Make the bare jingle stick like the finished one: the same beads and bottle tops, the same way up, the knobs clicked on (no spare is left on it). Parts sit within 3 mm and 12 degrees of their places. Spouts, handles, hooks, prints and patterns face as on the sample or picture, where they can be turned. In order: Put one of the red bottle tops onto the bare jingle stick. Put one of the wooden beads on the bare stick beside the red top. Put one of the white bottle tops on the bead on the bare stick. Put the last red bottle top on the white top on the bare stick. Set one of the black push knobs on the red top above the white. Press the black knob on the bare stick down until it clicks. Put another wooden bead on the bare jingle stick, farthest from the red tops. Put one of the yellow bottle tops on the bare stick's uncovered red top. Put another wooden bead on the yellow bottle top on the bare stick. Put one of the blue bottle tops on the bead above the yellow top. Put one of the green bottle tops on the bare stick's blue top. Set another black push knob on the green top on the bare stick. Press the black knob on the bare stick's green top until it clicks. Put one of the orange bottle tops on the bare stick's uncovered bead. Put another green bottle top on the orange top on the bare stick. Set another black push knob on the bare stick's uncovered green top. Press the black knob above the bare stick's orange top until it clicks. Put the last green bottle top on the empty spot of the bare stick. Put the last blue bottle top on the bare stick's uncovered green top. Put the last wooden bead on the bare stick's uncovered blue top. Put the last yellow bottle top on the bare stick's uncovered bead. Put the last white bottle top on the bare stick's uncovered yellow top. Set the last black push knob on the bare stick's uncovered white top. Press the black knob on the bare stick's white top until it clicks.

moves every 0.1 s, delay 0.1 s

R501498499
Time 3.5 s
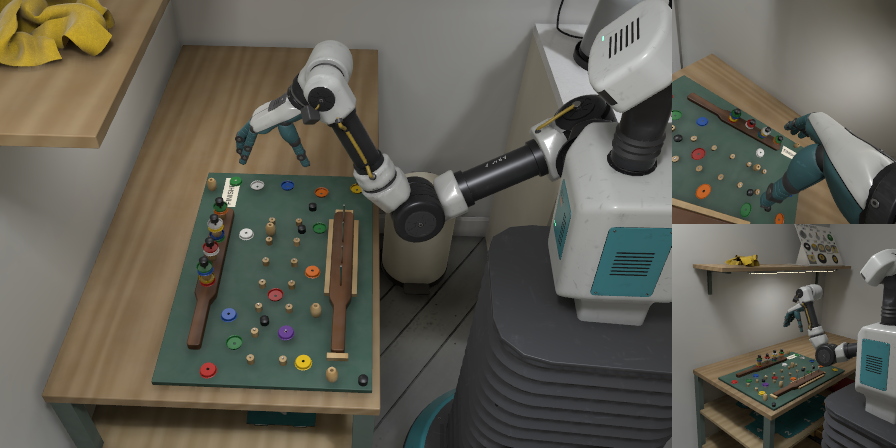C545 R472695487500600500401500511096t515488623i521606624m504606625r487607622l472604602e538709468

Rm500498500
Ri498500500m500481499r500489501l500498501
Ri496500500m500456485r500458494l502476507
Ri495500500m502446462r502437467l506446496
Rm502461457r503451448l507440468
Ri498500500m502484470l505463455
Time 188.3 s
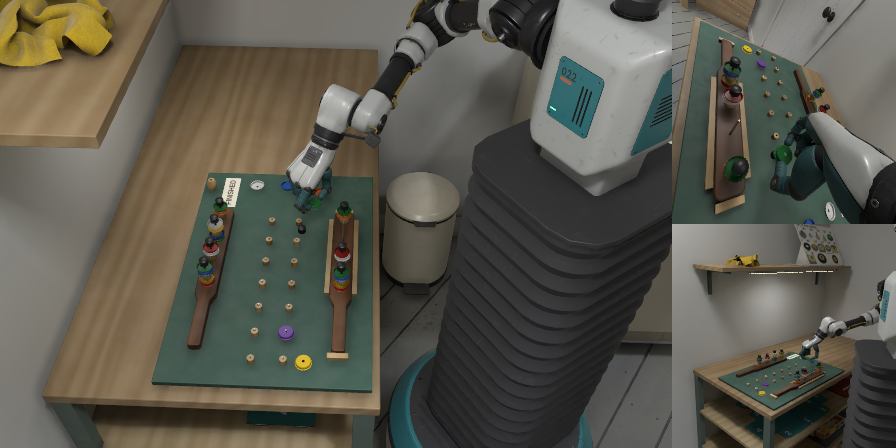C545 R493739500500600500437500423015t517526607i517567608m506545565r490542558l479541552e562676576

R534490470
R525496478
R516501485
R508505491
R503505495
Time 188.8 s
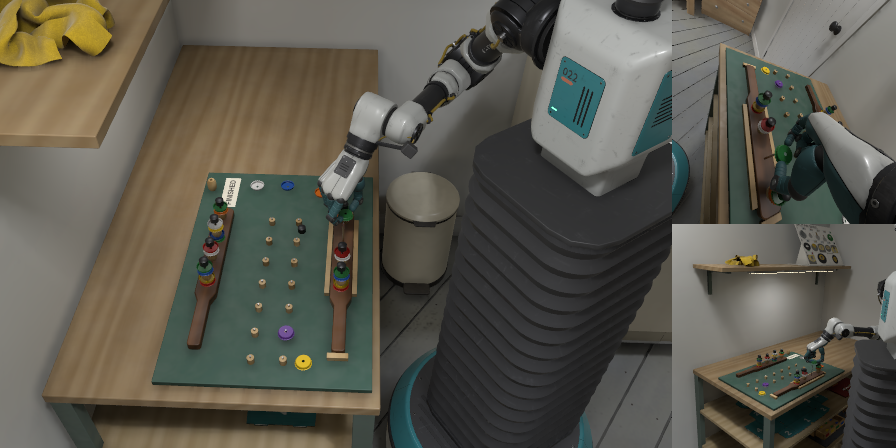C545 R507737489500600500437500423015t517526607i517567608m506545565r490542558l479541552e578694564

R500504498
hold
hold
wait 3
R499500498
hold
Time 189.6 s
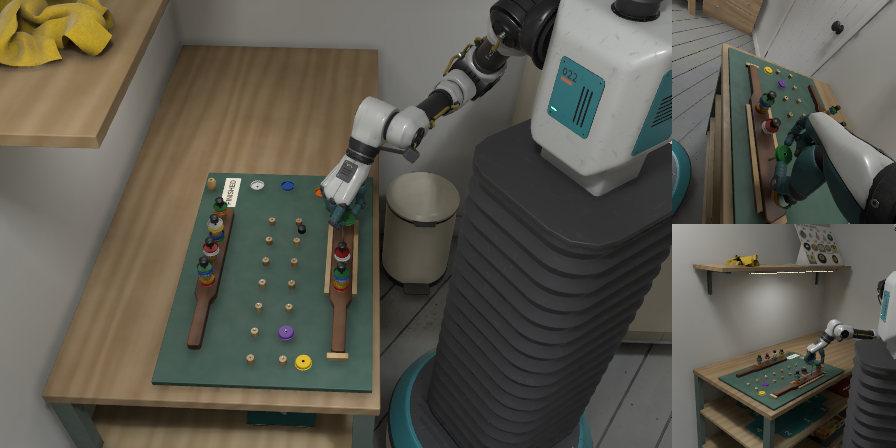C545 R507738489500600500437500422015t517526607i517567608m506545565r490542558l479541552e579695563

R499500498
hold
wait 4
R498501498
R497503498
R496504498
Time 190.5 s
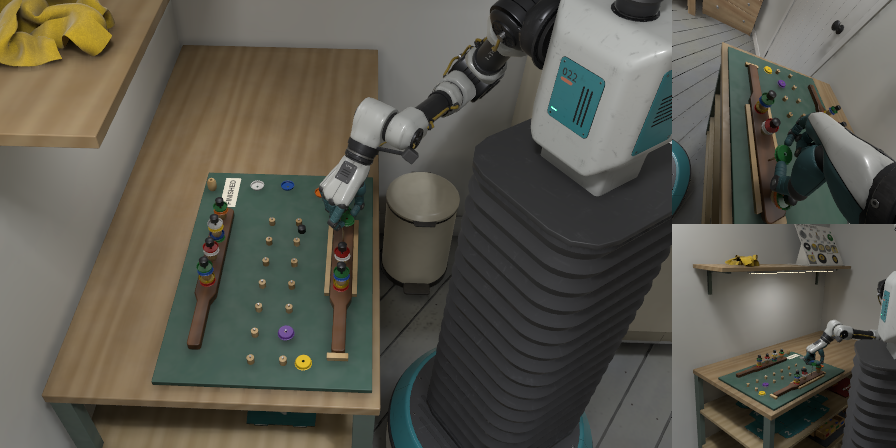C545 R506739489500600500437500422015t517526607i517567608m506545565r490542558l479541552e579696561

R496503498
R497503498
R498502498
R499502498
R499501499
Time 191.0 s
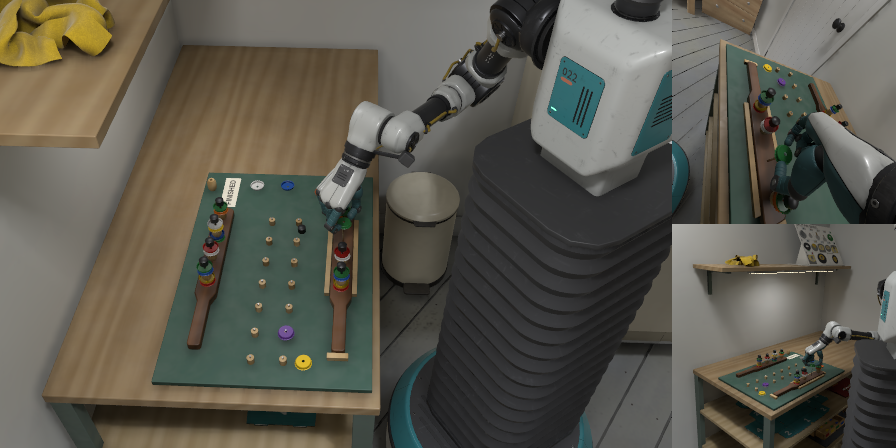C545 R505741488500600500437500422015t517526607i517567608m506545565r490542558l479541552e579698560

R499501499
R499501499
R500503498
R500505498
R500510498
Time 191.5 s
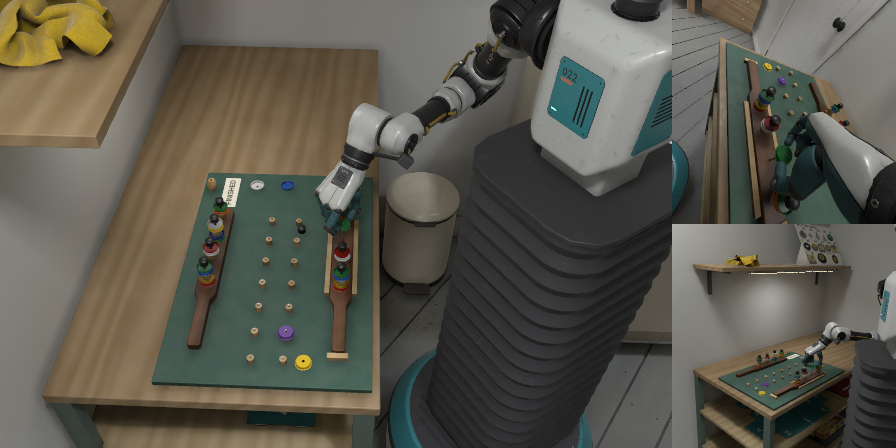C545 R505742488500600500437500422015t517526607i517567608m506545565r490542558l479541552e580699559

R500514499
R500518499
R500519499
R500519498
R500517498
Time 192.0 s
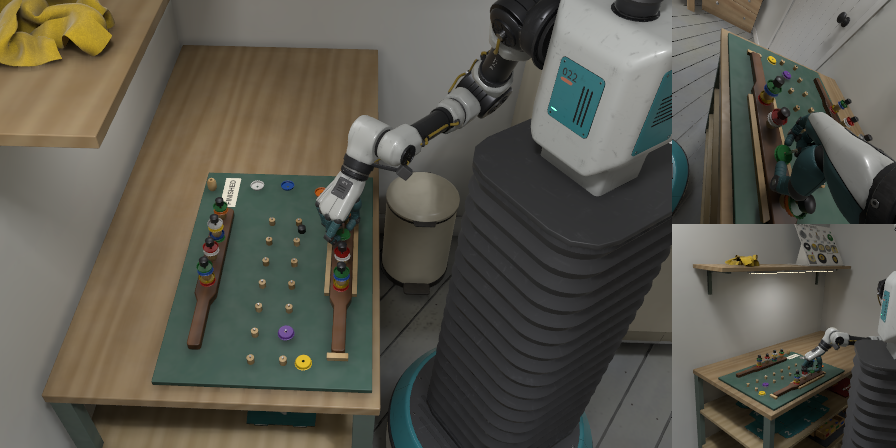C545 R505751488500600500437500422015t517526607i517567608m506545565r490542558l479541552e583702554

R500512499
R500506499
Rt499502499
Rt499501499i501496498m500500502r500500501l500500501
Rm500499502
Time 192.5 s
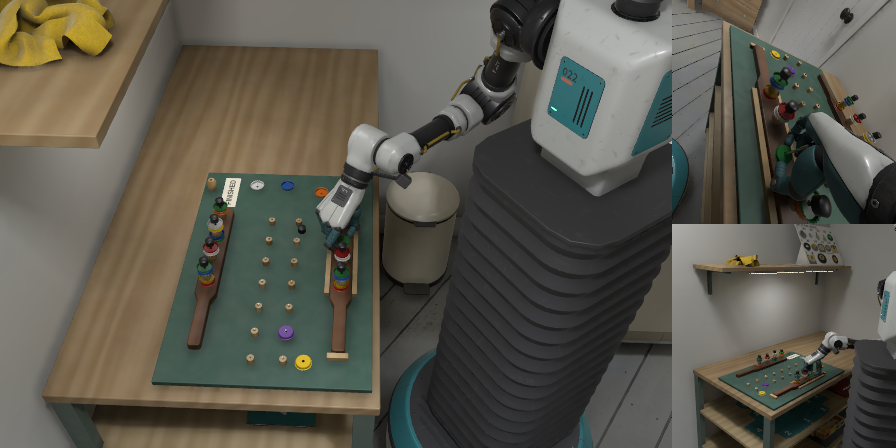C545 R504754488500600500437500422015t517526607i517567608m506545565r490542558l478541553e585704552

Rm500499502r500500502l500500502
hold
Ri500498499l501500500
Rt500501500i499500500m500501499r500500499l500500499
Rt500498500i500502500
Rt500495501i500505500
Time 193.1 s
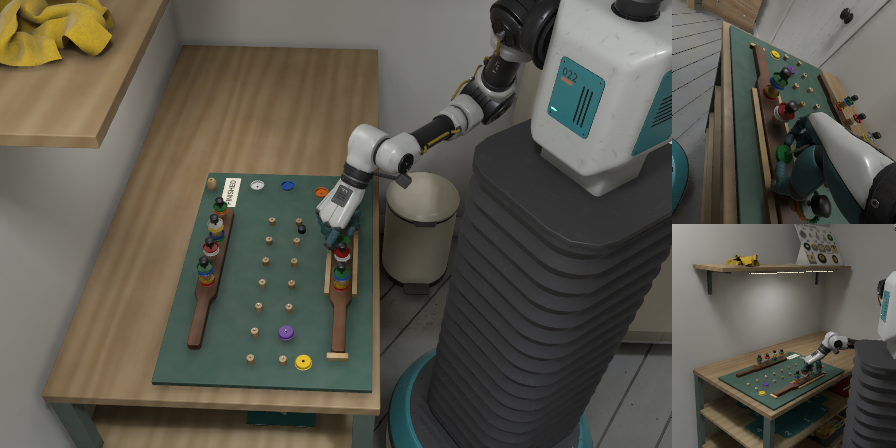C545 R505754488500600500437500422015t517526607i517567608m506544566r490542559l478541554e585704552

Rt499493500i499507500m500499502r500499501l500500501
Rm500499505r500498503l501498503
Rm500500506r500498503
Rm500500505r500499503l501499503
Rt500501500r500500502
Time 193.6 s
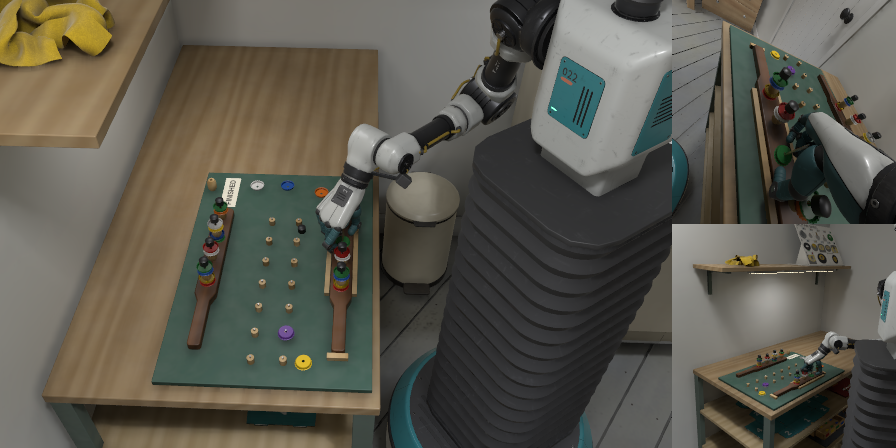C545 R505754488500600500437500422025t516519607i516574608m506544572r490540562l479539556e585704552

Rm500500502r500500502l500500502
R500495499r500500502l500500502
R500488499
R498476499500498500500r500501502
R495464501501497500500
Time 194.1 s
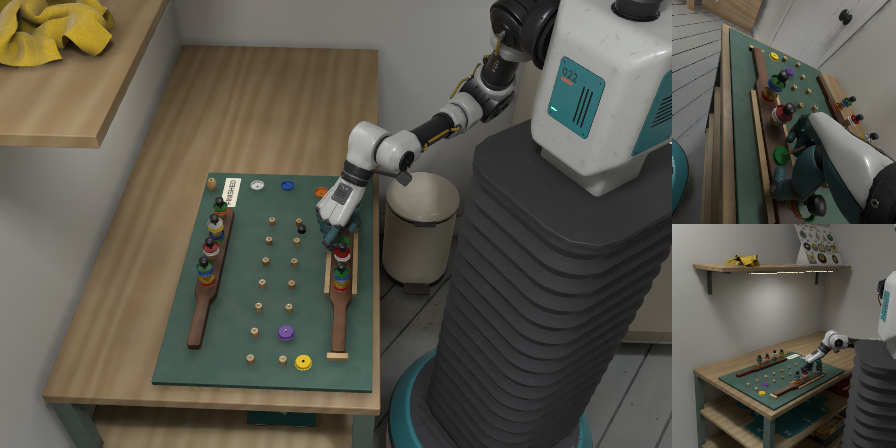C545 R504750488500600500437500422024t516520607i516574608m506544574r490540565l478539559e583702554

R486460504500495500500
R475465509500495500500
R464480516500494500500
R456497524500494500500
R455510531500493500500
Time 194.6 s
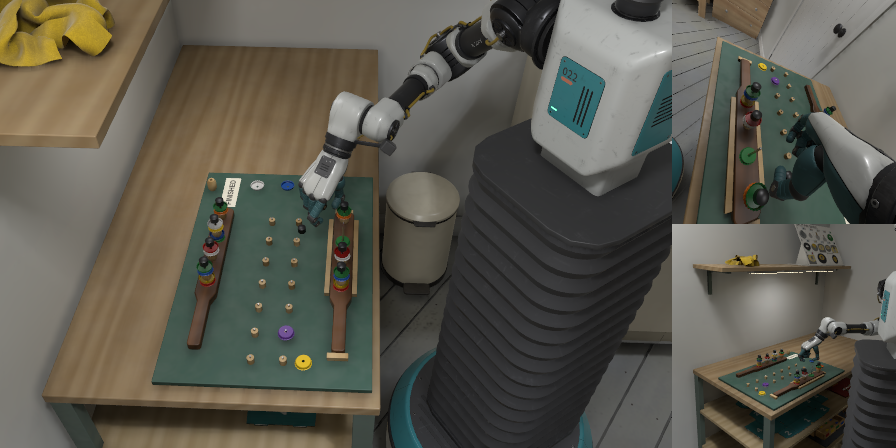C545 R492738495500600500445500417024t516520607i516574608m506544574r490540566l478539559e561683571

R457515537500492500500
R462517542500492500500
R468517548500492501500
R476517551500493501500
R484516554500493501500
